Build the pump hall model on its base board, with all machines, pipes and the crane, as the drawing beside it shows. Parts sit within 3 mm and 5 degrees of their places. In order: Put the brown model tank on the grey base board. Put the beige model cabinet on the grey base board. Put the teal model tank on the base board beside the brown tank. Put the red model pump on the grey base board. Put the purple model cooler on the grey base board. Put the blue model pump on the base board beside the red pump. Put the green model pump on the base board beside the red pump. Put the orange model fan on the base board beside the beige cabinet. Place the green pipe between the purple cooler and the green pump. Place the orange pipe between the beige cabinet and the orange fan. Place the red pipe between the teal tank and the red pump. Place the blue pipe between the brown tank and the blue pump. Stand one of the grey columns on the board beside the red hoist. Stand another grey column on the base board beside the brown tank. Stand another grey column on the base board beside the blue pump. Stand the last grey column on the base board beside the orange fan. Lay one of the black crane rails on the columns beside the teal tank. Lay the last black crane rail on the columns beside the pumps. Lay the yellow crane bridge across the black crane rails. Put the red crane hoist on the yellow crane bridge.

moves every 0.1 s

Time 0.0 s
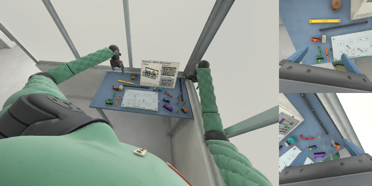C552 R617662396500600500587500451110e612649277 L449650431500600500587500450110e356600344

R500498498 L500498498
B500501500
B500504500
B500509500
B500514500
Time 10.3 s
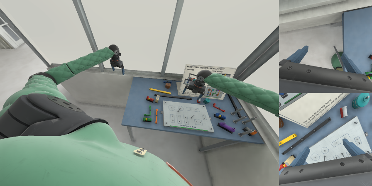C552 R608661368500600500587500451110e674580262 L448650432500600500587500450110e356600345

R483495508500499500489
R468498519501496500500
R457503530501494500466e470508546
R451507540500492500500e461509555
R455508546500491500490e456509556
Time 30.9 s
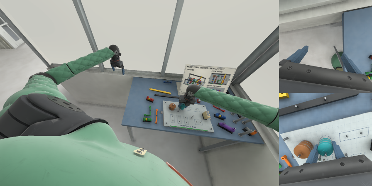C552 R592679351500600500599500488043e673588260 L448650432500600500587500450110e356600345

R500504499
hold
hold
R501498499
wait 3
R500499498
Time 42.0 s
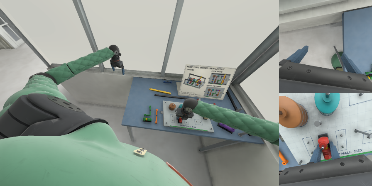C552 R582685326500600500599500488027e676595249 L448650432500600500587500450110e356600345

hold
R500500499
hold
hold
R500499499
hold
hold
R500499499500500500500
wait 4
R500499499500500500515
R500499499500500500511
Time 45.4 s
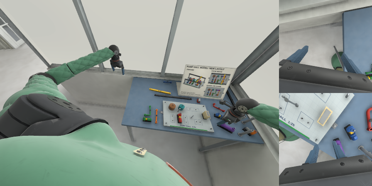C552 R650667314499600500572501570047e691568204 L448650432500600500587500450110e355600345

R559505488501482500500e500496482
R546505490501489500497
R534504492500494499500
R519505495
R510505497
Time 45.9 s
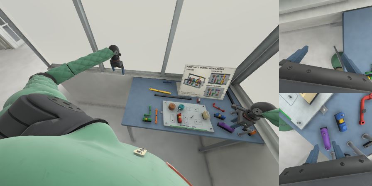C552 R669671311499600500561501580044e690567196 L448650432500600500587500450110e355600346

R503504499
R500502499
R499501499
hold
hold
R500500499
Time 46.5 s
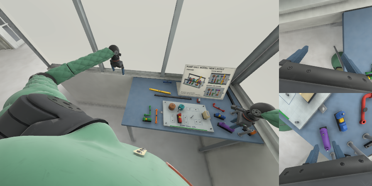C552 R669672311500600500561500579044e690567196 L448650432500600500587500450110e355600345

R500511499
R500523499
R500532498
R500533499501500500500e499511515
R500525499e499509514
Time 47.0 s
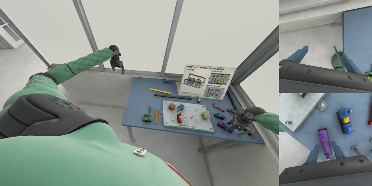C552 R669684311500600500561500580044e690572200 L448650432500600500587500450110e355600345

R500514499
R499507498
R500503499500500500475
R500501499
hold
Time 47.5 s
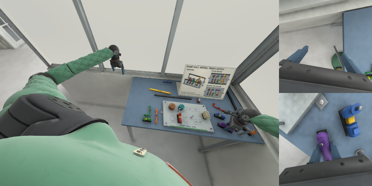C552 R669689311500600500561500579029e690573201 L448650432500600500587500450110e355600345

hold
R500499499
R500493499
R500484499
R498467501
R493453505500498500500
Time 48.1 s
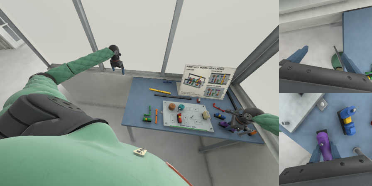C552 R668683311500600500561500580029e690571199 L448650432500600500587500450110e355600345

R480450515500495500500e502486512
R465457525500491500500e502488527
R456471534500486500500e500496543
R452484538500483500500e497503553
R449492539500482500500e495504557
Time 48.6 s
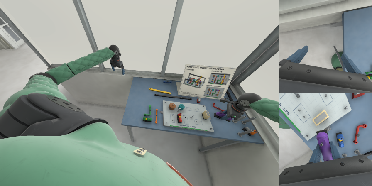C552 R651665325500600500544500590029e690567212 L448650432500600500587500450110e356600346

R448495538500481500500
R449498538500482500500
R449502538501483501500e485511562
R453515535501488501500e483515558
R461527529501492500500e481520552
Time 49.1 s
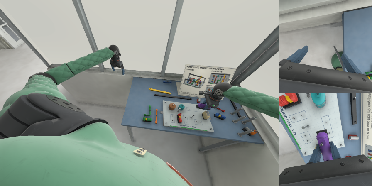C552 R625666344500600500516500599029e685570240 L448650432500600500587500450110e355600345

R475534518e484523537
R491529507e490518519
R499522499
R501513498
R501507497500500500500
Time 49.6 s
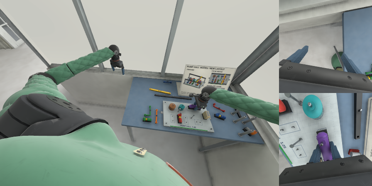C552 R618680349500600501513500599029e680578248 L448650431500600500587500450110e355600345

R500504498
hold
hold
R501499499
hold
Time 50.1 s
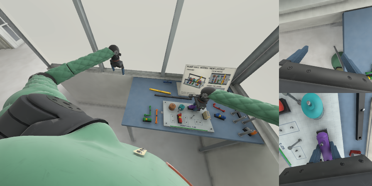C552 R618682349500600500513500599029e680579249 L448650432500600500587500450110e356600345

hold
hold
R501498499
R501497499
hold
hold
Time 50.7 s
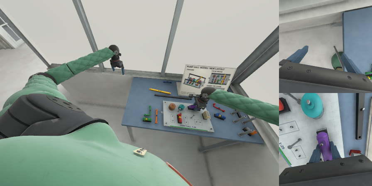C552 R619681349500600500513500599029e680579249 L448650432500600500587500450110e355600345

hold
R500499498
R500501498
R500502498
R500502499
R500503499
R500503499
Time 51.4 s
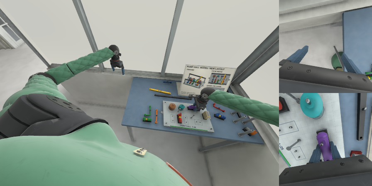C552 R618683349500600500513500599029e680579249 L448650432500600500587500450110e355600345

R500503499
R500503499
R500502498
hold
hold
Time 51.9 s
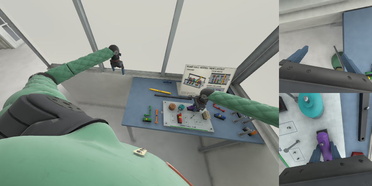C552 R618685349500600500513500599029e680580249 L448650432500600500587500450110e355600345

hold
R501500499500500500515
R501500499500500500511
hold
hold
R500494499
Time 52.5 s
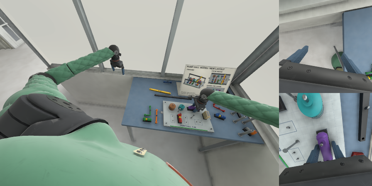C552 R619685349500600500513500599040e680581249 L448650432500600500587500450110e356600345

R500485499
R502471498
R507456496500501500500e506479495
R519453493500503500500e509476487
R535461488500506500500e510479479
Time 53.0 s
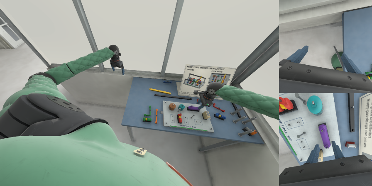C552 R624668348500600501516499599040e683572244 L448650432500600500587500450110e356600345

R548477483499509501504e511487470
R556491482500511500500e509493470
R557503481500512500500
R557507481500512500500
R555508482499512500497
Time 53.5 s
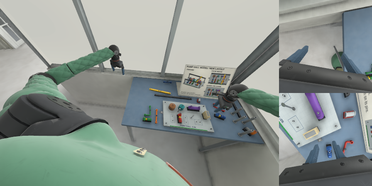C552 R652666339499600500535500594044e688568226 L448650432500600500587500450110e355600345

R550508483499510500500e503500482
R543506486500507499507
R532505489500504499500
R519505492
R509505496
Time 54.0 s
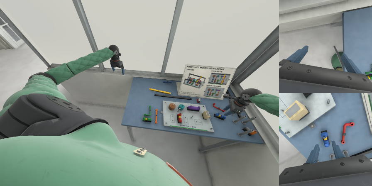C552 R669670334500600499543501590041e689568218 L448650432500600500587500450110e355600345

R504505498
R501504498
R501502498
hold
R500499499
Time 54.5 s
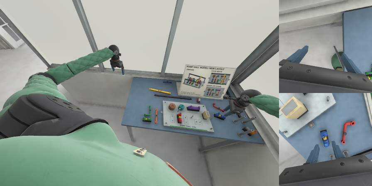C552 R670671334500600499543501590041e689569218 L448650432500600500587500450110e355600345

hold
hold
hold
R500511498501500500500
R500524497
R500534497e496515513
